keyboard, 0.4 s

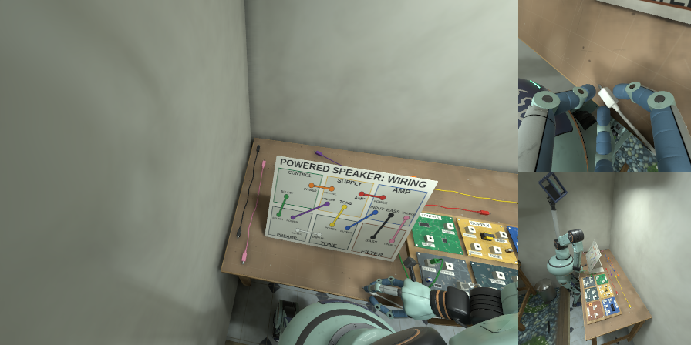R 336 735 51, -61 77 21, 72 64 -26, 26, tips 0 -21 146, 19 10 146, -19 9 147. Base. Camera 754, 0 84 54, 100 0 0

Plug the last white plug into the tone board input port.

> a1 f1 w1 x10 thumb 0 5 0 index -4 -2 0 middle 5 -2 -1
